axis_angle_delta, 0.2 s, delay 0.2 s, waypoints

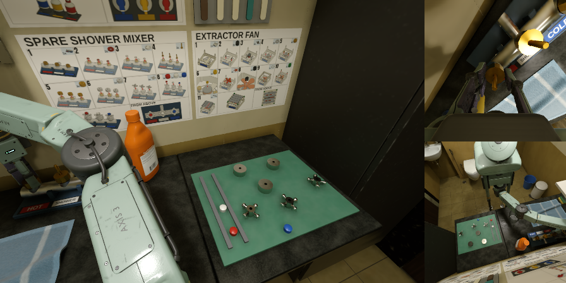R 746 417 87, 0 0 -100, -70 -72 0, 36. Base. Head -13 34. Camera 242 -21 489, 80 -19 -57, -23 -97 0

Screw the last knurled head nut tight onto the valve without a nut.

position: 0.0 0.0 0.0; rotation: -0.01 0.00 -1.00 48.2; gripper: 2.5
base: -0.1 0.0 0.0
head: 0.1 0.0
